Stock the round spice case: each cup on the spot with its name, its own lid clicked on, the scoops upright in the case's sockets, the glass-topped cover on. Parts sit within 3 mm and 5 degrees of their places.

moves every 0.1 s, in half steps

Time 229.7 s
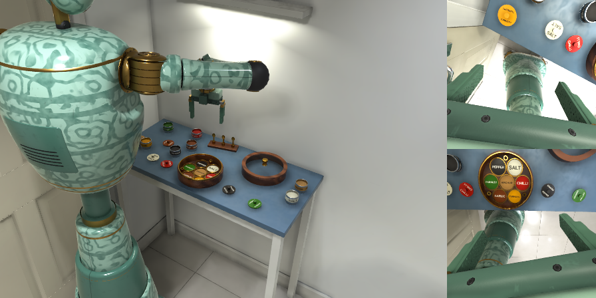C533 R490682580500600500595500470110e527610521 L397702612500600499595500469110e339667574

hold
B501499498
B503496491
B506492482
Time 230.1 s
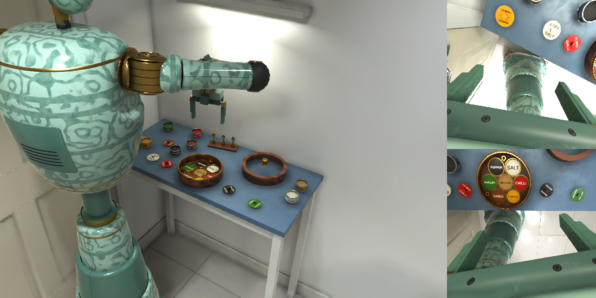C533 R492682578500600500595500468110e528610520 L400702612500600499595499467110e341667574

B509488473
B512484464
B515480456
B517476448
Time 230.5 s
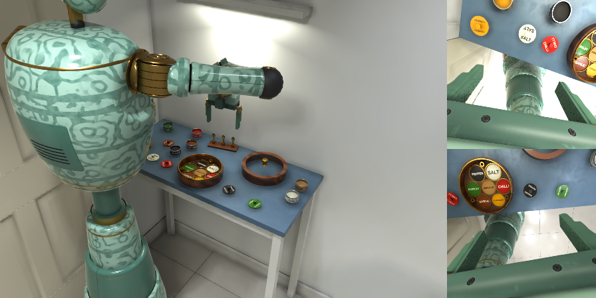C533 R508682570500600500590500457110e536610508 L421702614500600499590499457110e355667582

R502500499 L502500499 B519473441
B521470434
B523468430
B524466425
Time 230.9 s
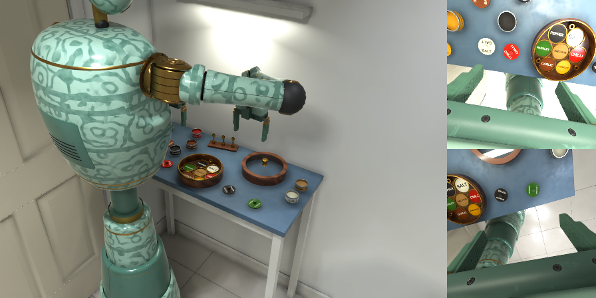C533 R534682550500600500580500440110e548610486 L457703610500600499580500440110e385667592

B525463421
B526462419
B527462417
B526462418
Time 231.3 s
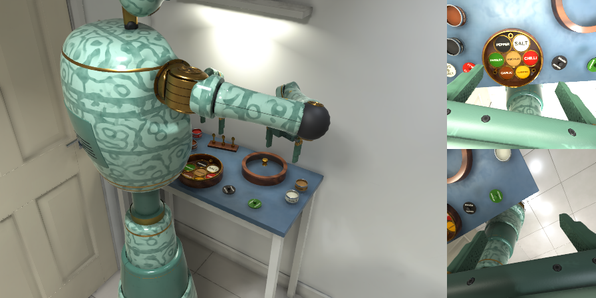C533 R559682519500600500563500422110e557610454 L499703597500600499563500422110e424667597

B526462419
B525463420
B524464423
B524466426
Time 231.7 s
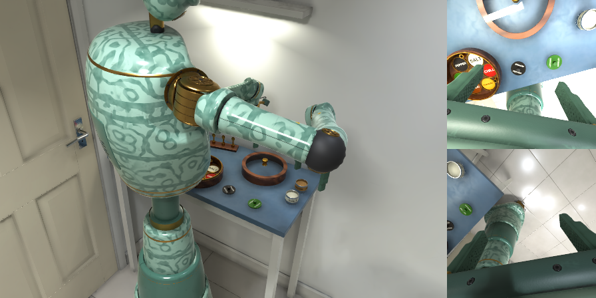C533 R575682485500600500543500410110e558610421 L535703574499600499543500410110e462667592

B522469432
B520471438
B519474444
B516478451
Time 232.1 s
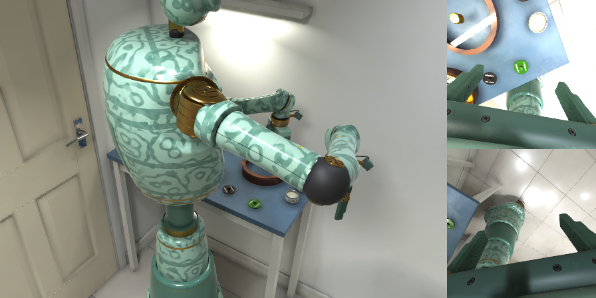C533 R582682456500600500526500403110e553610396 L558703551499600500526500403110e492667581

B513482459
B511485468
B509489476
B505494485
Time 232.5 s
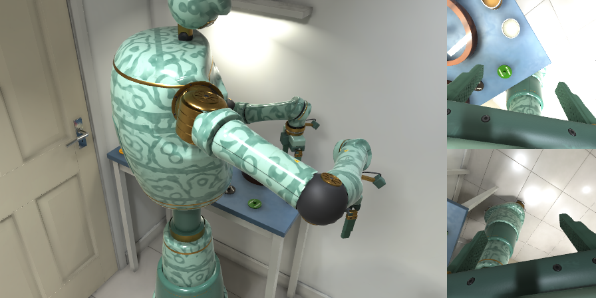C533 R583682442500600500517500402110e548610383 L568702539499600500517500401110e506667574

hold
hold
hold
hold
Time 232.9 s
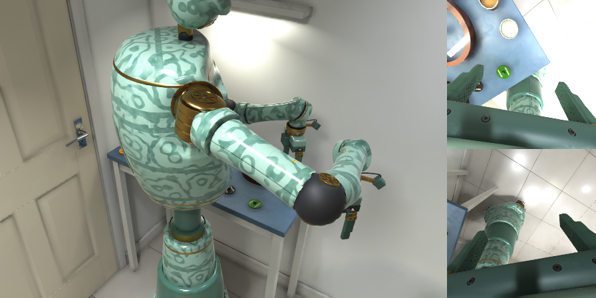C533 R582682442500600500517500401110e548610382 L568702539500600499516500401110e508667573

hold
L514494518500496500460
L527488541502492499460
L545494564502488499470
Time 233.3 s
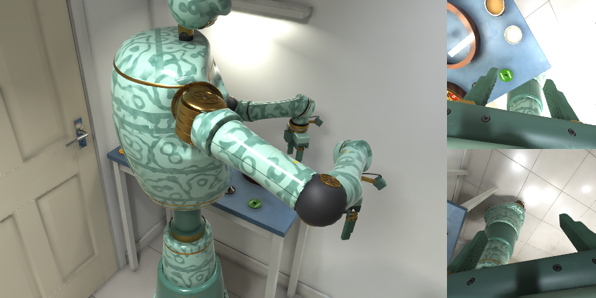C533 R583682442500600500517500401110e548610382 L572701544500600500520500402068e509666575

L558506580500484500500
L564518586499482498500
L562528587499482498500
L558542582502484499500
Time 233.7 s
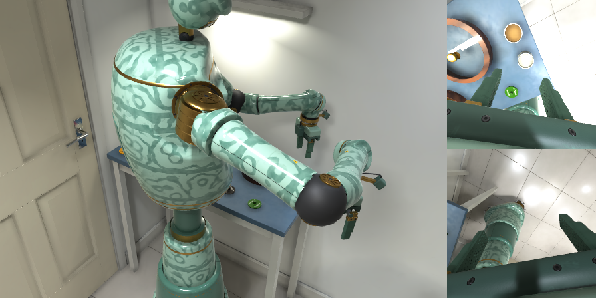C533 R583682442500600500517500401110e548610382 L586706563499600500533500406059e515660579

L550554573501486497500
L535556551501490497500
L520552529501494497500
L508530510
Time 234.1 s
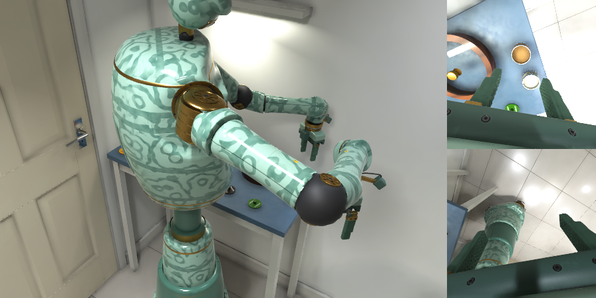C533 R583682442500600500517500401110e548610382 L592718572499600500539500408059e521656579

L501510502
hold
hold
L500502500
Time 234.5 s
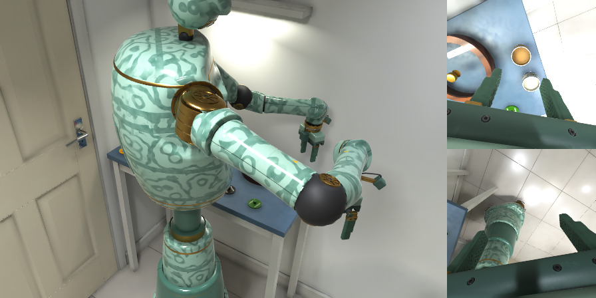C533 R583682442500600500517500401110e548610382 L592718572500600500539500408059e521656579

R500508500e500508500 L500508500e500510494
R500522500e500522500 L499522498e500528489
R498536501e502534499 L499538498e498542490
R498548501e503542501 L499548498e500548489
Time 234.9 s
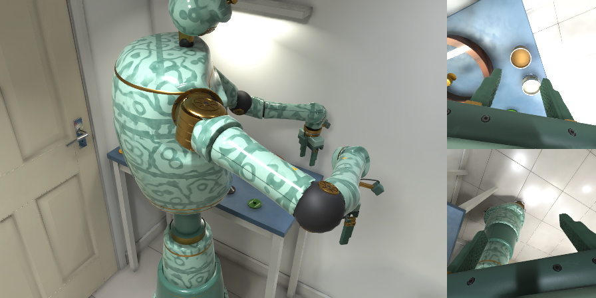C533 R583688442500600500517500401110e548614382 L592725572500600500539500408059e521661577

R500552500e503546501 L500550500e500548489
R499544498e502542499 L498544501e499546492
R499538498e502540499 L498538501e500546494
R498538501e502540499 L500538500e500546494
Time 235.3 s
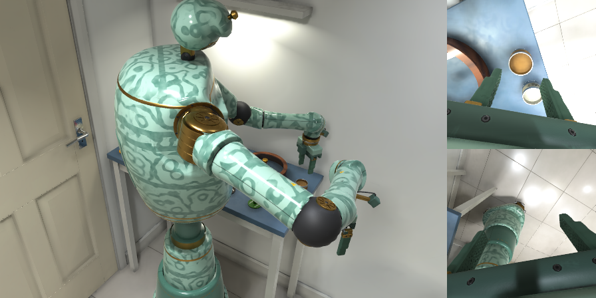C533 R583698442500600500517500401110e548623382 L592734572500600500539500408059e520671575

R498540501e502542499 L500540500e501548491
R500538500e502540499 L500540500e501548491
R500536500e501540497 L500538500e499548492
R498530501e501538497 L498530501e498550490
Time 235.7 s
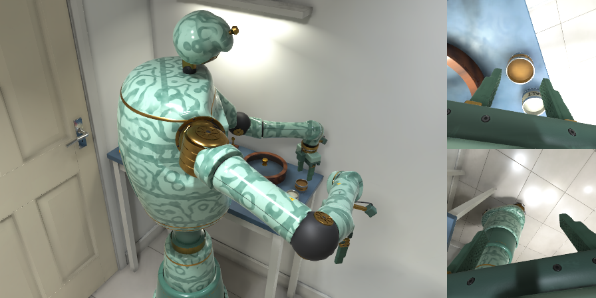C533 R583706442500600500517500401110e548632382 L593743572500600500539500408059e520681574

R498516501e501524497 L498516501e499536486
Le500514489
L500498500
hold
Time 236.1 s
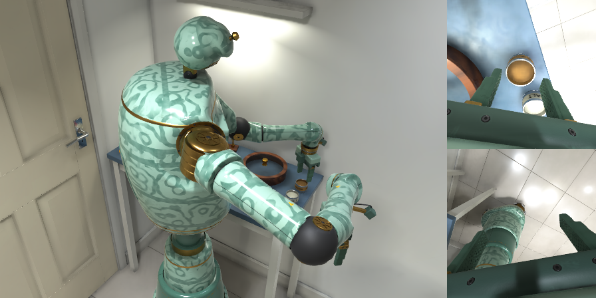C533 R583707442500600500517500401110e549635381 L592744572500600500539500408059e520686572

hold
hold
hold
Le502494521
L500498500e502488533
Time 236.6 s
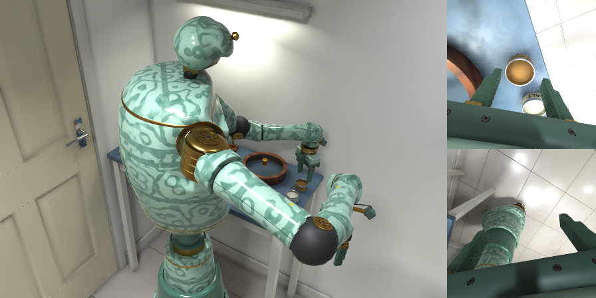C533 R583708442500600500517500401110e549635381 L593744572500600501539501408059e520685573

Le502488533
L498500501
R499500498
hold
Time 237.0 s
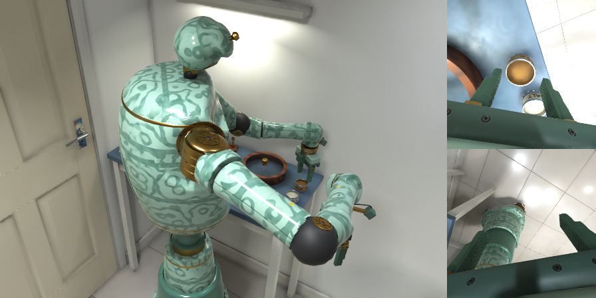C533 R583708442500600500517500401110e549635381 L592744572500600500539500408059e520684577

hold
hold
L496518500500500500507
L490538497498500501500
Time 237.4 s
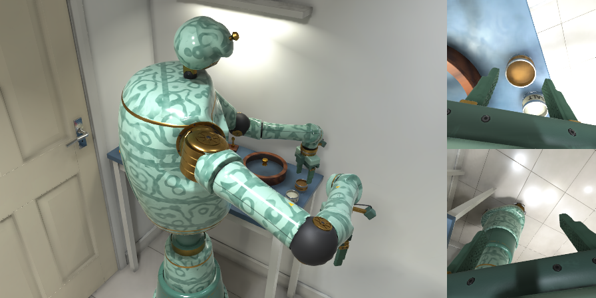C533 R583708442500600500517500401110e548635381 L592747572500600500539500408066e520684577

L491544499
L496542500
L500530500
L500520500
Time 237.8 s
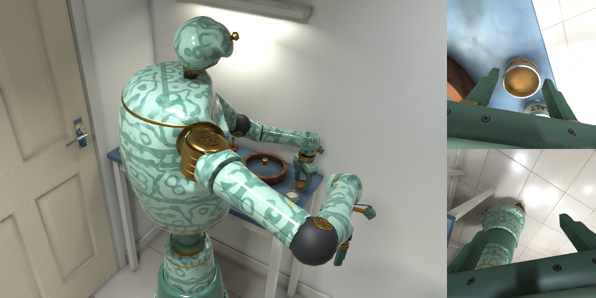C533 R583708442500600500517500401110e548635381 L591755572499600500539500408066e521684576

hold
hold
hold
hold
L500500500500500500479
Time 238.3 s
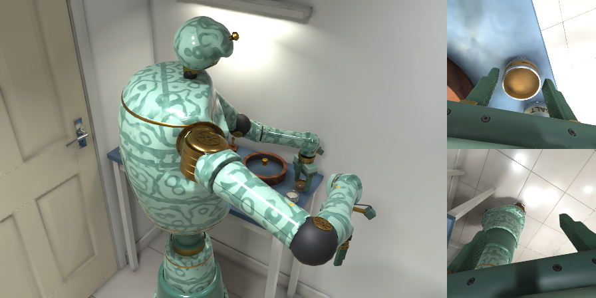C533 R583708442500600500517500401110e549635381 L591755572500600500539500408066e521684576

hold
hold
hold
L496486501
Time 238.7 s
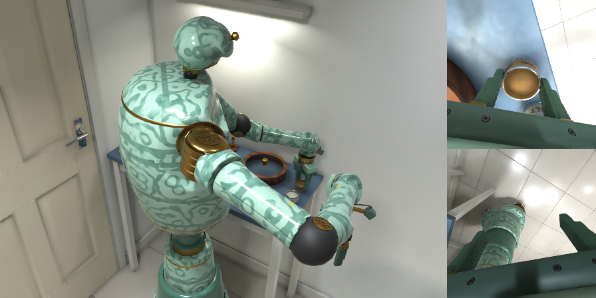C533 R583708442500600500517500401110e549635381 L591755572499600499539500408053e521684576

L490462502499496498500
L470442505499488498490
L439434514501480502500
L414440521501472502500e423534533
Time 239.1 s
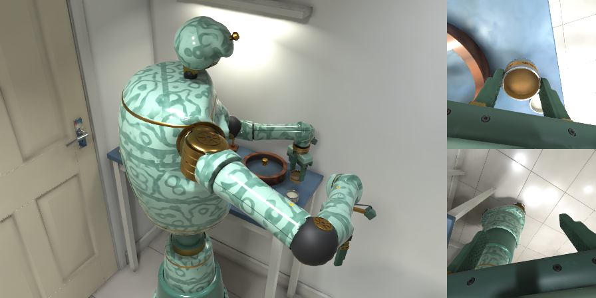C533 R583708442500600500517500401110e549635381 L583743574501600499549499413053e512689580

L401454522501466502500
L393470523499464503500
L389482525499462503500
L389492525499462503500
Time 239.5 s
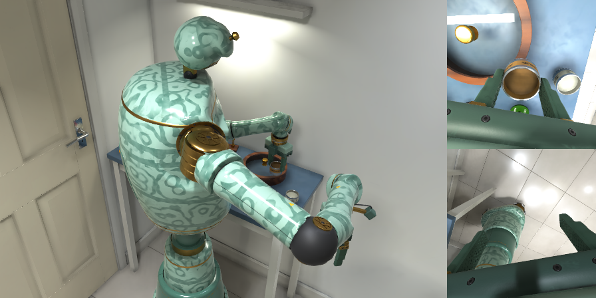C533 R583708442500600500517500401110e548635381 L560737578501600499570499429053e491695585

L389498525501462502500
L391500524501462502500
L390500522499462503500
L391502524499462503500e393490506
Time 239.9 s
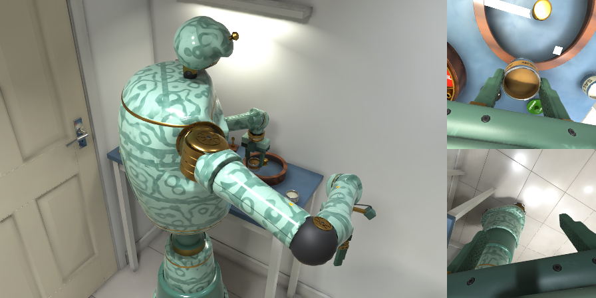C533 R583708442500600500517500401110e548635381 L537736583501600499587499451053e468696589

L389502525501462502500e389486497
L389502525501462502500e388478489
L389502523501462502500e389470481
L389500523501462502500e389464471
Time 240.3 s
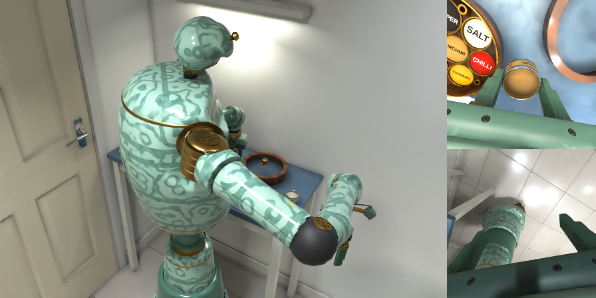C533 R583708442500600500517500401110e548635381 L513737588501600500598499478053e444691586

L390500522501462502500e394460460
L391502524499462503500e401454451
L391504524501462502500e408450442
L403506521501468502500e423454442
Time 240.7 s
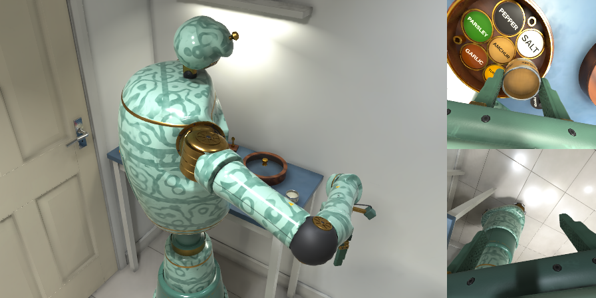C533 R583708442500600500517500401110e548635381 L490737593500600499600500506053e423682576

L423510518500474500500
L451510511500484500500
L478506504501492502500
L494502500501498502500
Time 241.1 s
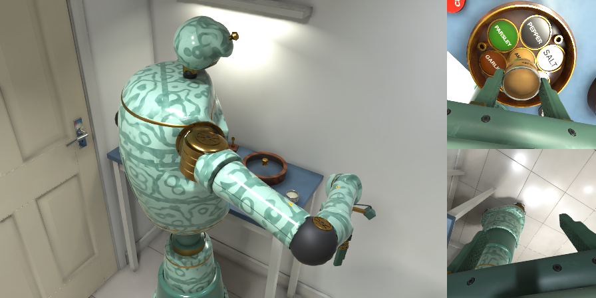C533 R583708442500600500517500401110e548635381 L481739595500600499599500516053e415676568

hold
hold
L501512502
L501526502
L501540502
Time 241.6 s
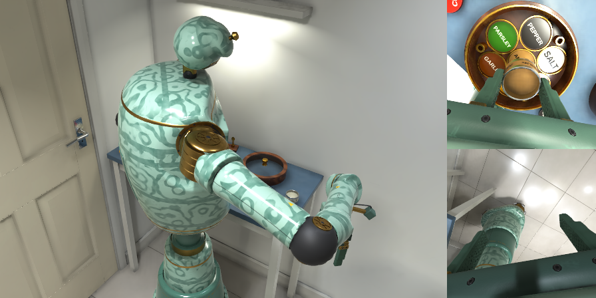C533 R583708442500600500517500401110e549635381 L482742595500600499599500516053e416677568

L500546500
L500542500502500499500
L500532500
L498524501
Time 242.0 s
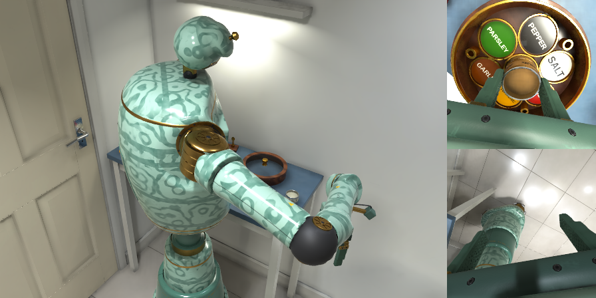C533 R583708442500600500517500401110e548635381 L482751595500600500599500516053e418680566

L500520500
L500512500
hold
hold
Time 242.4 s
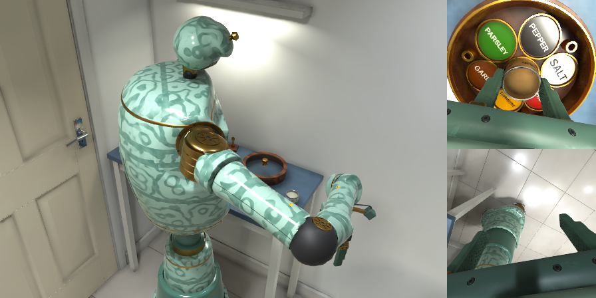C533 R583708442500600500517500401110e548635381 L481753595500600500599500516053e418681565

hold
L499506498500500500510
L499506498500500500506
hold
hold
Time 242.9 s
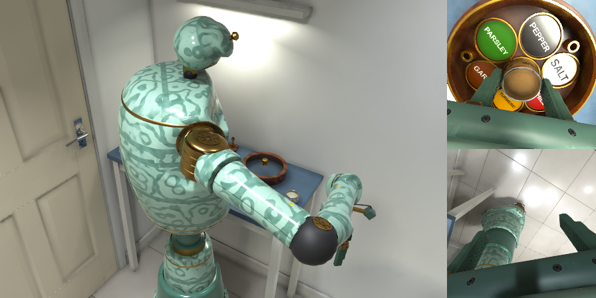C533 R583708442500600500517500401110e549635381 L481754595500600500599500516059e418681565

L500486500
L500462500500498500500
L487450516500494500500
L464454544500486500500
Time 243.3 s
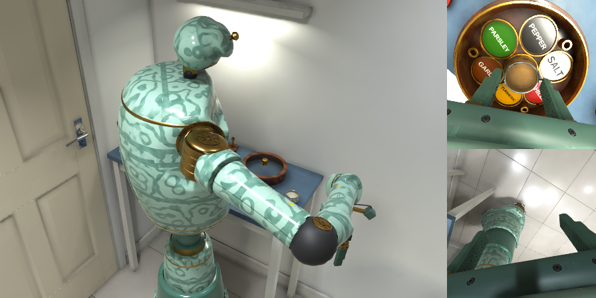C533 R583708442500600500517500401110e549635381 L481747596500600500598500518059e416679566

L445464567500480500500
L435478580500478500500e477470513
L434488582500478500500e493494494
L432492583500476500500e502504493
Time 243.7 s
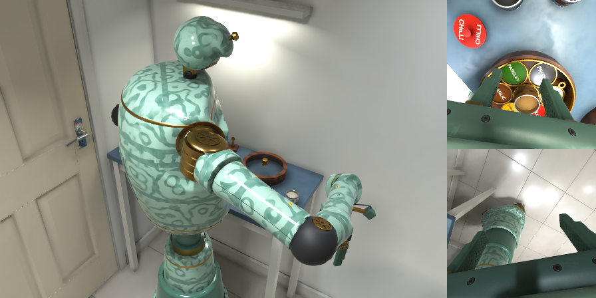C533 R583708442500600500517500401110e548635381 L467742612500600500594500533059e412673568

L431496581500476500500e511516496
L431500581500476500500e514514507
L439506569501480502500e509506518
L454510557501484502500
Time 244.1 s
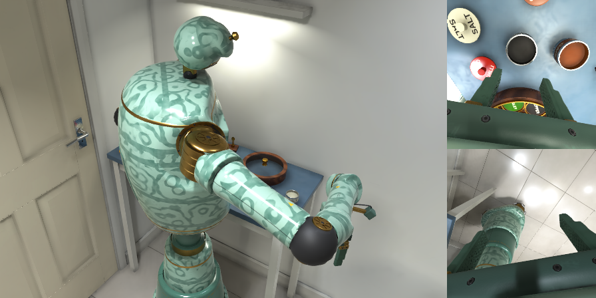C533 R583708442500600500517500401110e548635381 L453742629500600499587500549059e414675570

L471510535501490502500
L487506516503496501500
hold
hold
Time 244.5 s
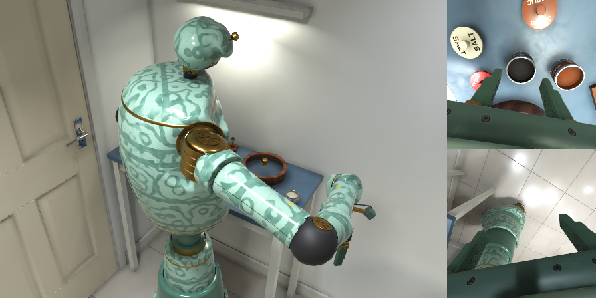C533 R583708442500600500517500401110e548635381 L449744633500600500585500553059e415675572

L501500497500500500500
L500500500e512516491
Le533542476
Le550558469
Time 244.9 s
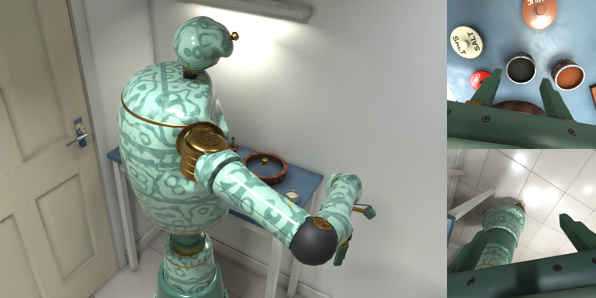C533 R583708442500600500517500401110e549635381 L449743633500600500585500553059e418679569

L499500498e559560470
Le567558473
Le571552478
L498500501e578548484
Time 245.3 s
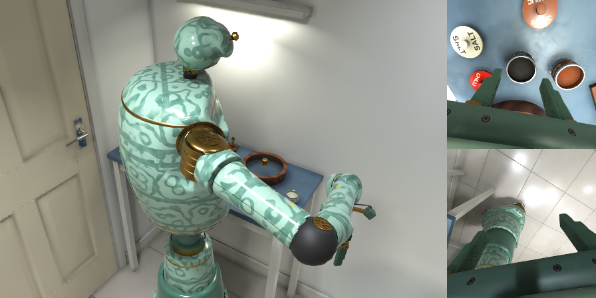C533 R583708442500600500517500401110e549635381 L449743633501600500585499553059e431692563

L497500499e571540489
Le541522495
hold
hold
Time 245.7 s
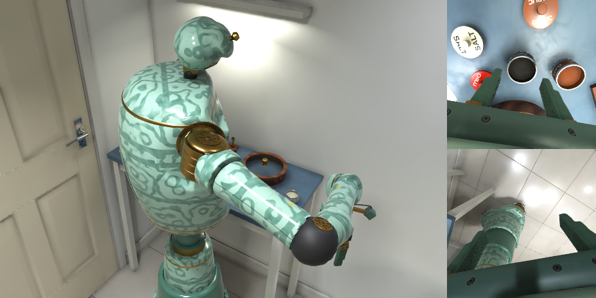C533 R583708442500600500517500401110e549635381 L449744633500600500585500553059e441697562

L500520504501498502507
L498540507
L498546505
L499542503
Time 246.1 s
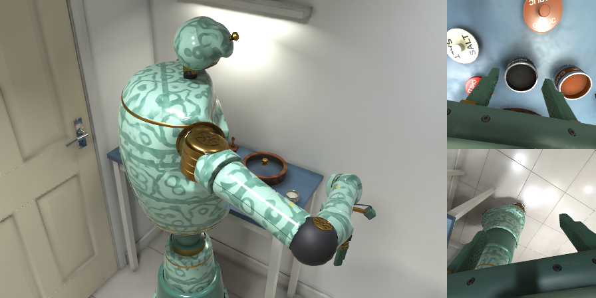C533 R583708442500600500517500401110e548635381 L449750634500600500585500553066e442697563

L500532500
L500520500500500500500
hold
L500502500
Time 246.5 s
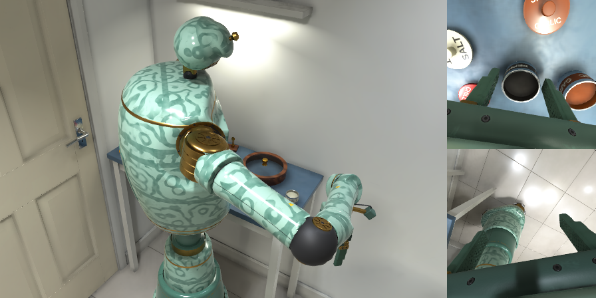C533 R583708442500600500517500401110e548635381 L449755634499600500585501553066e442697563

hold
hold
L500500500500500500479
hold
hold
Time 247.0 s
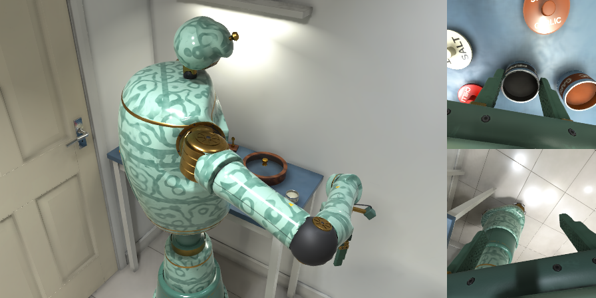C533 R583708442500600500517500401110e548635381 L449756634499600500585501553052e442697563

L500498500
L500494500
L501476497500502500500
L508454493500506500490
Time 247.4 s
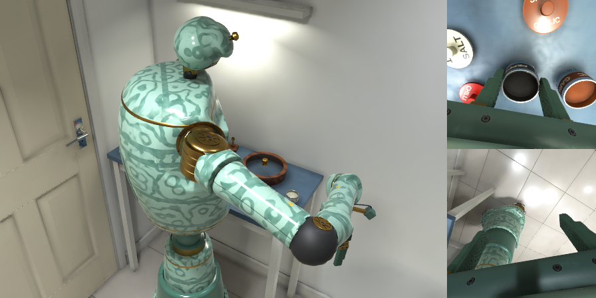C533 R583708442500600500517500401110e549635381 L449753634499600500585500553052e442697562

L525436482500514500500
L542428470498522501500
L557440460498530501500
L566460455497534499500
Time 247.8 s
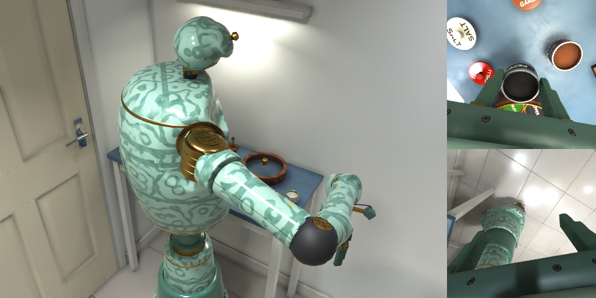C533 R583708442500600500517500401110e549635381 L457740628499600501592501539052e442698559

L569480451497536499500
L569494451497536499500e520508475
L570500453498536501500
L568500454500534500500
